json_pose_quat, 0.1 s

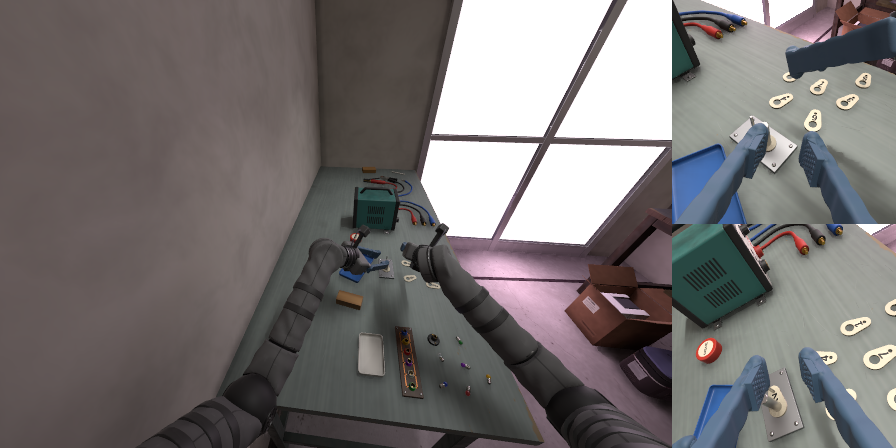R 680 -287 144, 82 -12 -56, -32 -91 -27, 28. L 653 -177 128, 44 -73 -52, -89 -42 -17, 30. Camera 108 -4 664, 82 -4 -58, -5 -100 0
{"right": {"position": [0.680, -0.287, 0.144], "rotation": [0.045, -0.857, 0.210, -0.469], "gripper": 0.028}, "left": {"position": [0.653, -0.177, 0.128], "rotation": [0.197, 0.715, -0.499, 0.448], "gripper": 0.030}}

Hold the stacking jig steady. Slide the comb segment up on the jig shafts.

{"right": {"position": [0.709, -0.266, 0.134], "rotation": [0.028, -0.906, 0.172, -0.385]}, "left": {"position": [0.650, -0.203, 0.107], "rotation": [0.217, 0.710, -0.487, 0.460]}}
